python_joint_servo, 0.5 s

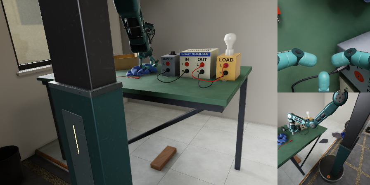R joints -30 38 73 21 -107 66, 561 279 75, 45 -4 -89, 74 -54 40, 26, tips 0 -21 137, 19 11 137, -19 11 137. Torso joints 745. Base. Camera -435 -523 305, 70 65 -30, 66 -74 -8
arm.servo_j([-0.526, 0.666, 1.266, 0.364, -1.863, 1.148])
arm.gripper.move(0.026)
arm.move_thumb(0.000, -0.021, 0.137)
arm.move_index(0.019, 0.011, 0.137)
arm.move_middle(-0.019, 0.011, 0.137)
torso.move(0.745)
base.move(0.000, 0.000, 0.000)

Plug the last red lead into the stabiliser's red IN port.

arm.servo_j([-0.560, 0.684, 1.206, 0.494, -1.737, 1.524])
arm.move_index(0.019, 0.011, 0.136)
arm.move_middle(-0.019, 0.011, 0.136)
